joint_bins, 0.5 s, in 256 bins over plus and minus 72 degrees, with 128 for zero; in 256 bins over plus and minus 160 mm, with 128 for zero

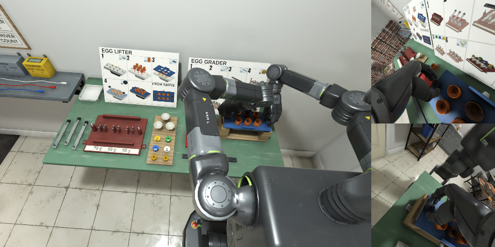R joints 89 10 -103 52 120 -108 -142, 477 -104 131, 1 0 -100, -100 -7 -1, 28, tips 15 26 125, 24 68 126, 6 69 126, -10 43 56, -22 41 51. L joints 98 13 -112 92 76 -100 146, 478 97 132, 1 0 -100, -37 -93 0, 28, tips 15 -25 124, 24 -68 126, 6 -69 125, -10 -43 56, -22 -41 51. Torso joints 360. Base. Camera -103 303 842, 58 0 -81, 6 -100 4

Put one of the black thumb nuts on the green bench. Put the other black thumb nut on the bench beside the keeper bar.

131 164 129 170 143 193 225 79 128 128 128 128 129 128 128 128 128 128 126 133 128 126 131 139 158 116 161 90 191 46 79 128 128 128 128 127 128 128 128 128 128 129 134 129 130 132 127 128 128 128
